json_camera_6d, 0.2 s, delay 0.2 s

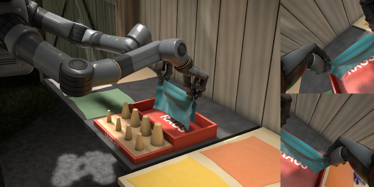R 194 6 1377, 0 92 40, 87 -20 45, 0, tips 16 38 125, 24 51 125, 6 51 124, -14 43 56. L 93 -58 1530, -1 91 41, -86 20 -47, 0, tips 17 -41 122, 24 -56 125, 6 -53 125, -14 -43 56. Base. Camera 722, 0 -92 -40
{"right": {"position": [0.194, 0.006, 1.377], "rotation": [-0.494, -0.347, 0.798, 0.870, -0.201, 0.451], "gripper": 0.000, "thumb": [0.016, 0.038, 0.125], "index": [0.024, 0.051, 0.125], "middle": [0.006, 0.051, 0.124], "ring": [-0.014, 0.043, 0.056]}, "left": {"position": [0.093, -0.058, 1.530], "rotation": [0.512, 0.360, -0.780, -0.859, 0.202, -0.470], "gripper": 0.000, "thumb": [0.017, -0.041, 0.122], "index": [0.024, -0.056, 0.125], "middle": [0.006, -0.053, 0.125], "ring": [-0.014, -0.043, 0.056]}, "base": [0.000, 0.000, 0.000]}

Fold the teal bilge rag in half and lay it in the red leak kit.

{"right": {"position": [0.232, -0.018, 1.392], "rotation": [-0.499, -0.345, 0.795, 0.867, -0.203, 0.455], "gripper": 0.000, "thumb": [0.019, 0.061, 0.116], "index": [0.023, 0.039, 0.121], "middle": [0.006, 0.042, 0.120], "ring": [-0.013, 0.043, 0.056]}, "left": {"position": [0.131, -0.083, 1.545], "rotation": [0.513, 0.360, -0.780, -0.859, 0.210, -0.468], "gripper": 0.000, "thumb": [0.019, -0.056, 0.116], "index": [0.023, -0.047, 0.121], "middle": [0.006, -0.044, 0.121], "ring": [-0.014, -0.043, 0.056]}, "base": [0.000, 0.000, 0.000]}
